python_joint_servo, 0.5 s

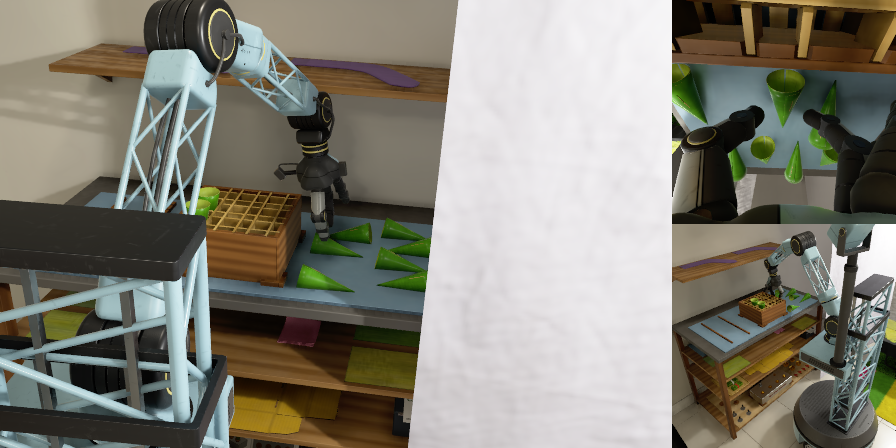R joints 3 31 -16 94 -2 54 -12, 729 -213 88, -1 -17 -99, 100 -6 0, 50, tips 0 -38 176, 30 125 157, 0 35 178, -30 125 157. Torso joints 331. Base. Camera -720 -345 781, 90 7 -43, 9 -99 4
arm.servo_j([0.045, 0.535, -0.272, 1.641, -0.036, 0.946, -0.202])
arm.gripper.move(0.050)
arm.move_thumb(0.000, -0.038, 0.176)
arm.move_index(0.030, 0.125, 0.157)
arm.move_middle(0.000, 0.035, 0.178)
arm.move_ring(-0.030, 0.125, 0.157)
torso.move(0.331)
base.move(0.000, 0.000, 0.000)

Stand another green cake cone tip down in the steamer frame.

arm.servo_j([0.038, 0.548, -0.275, 1.660, -0.040, 0.904, -0.183])
arm.move_index(0.030, 0.126, 0.157)
arm.move_middle(0.000, 0.036, 0.178)
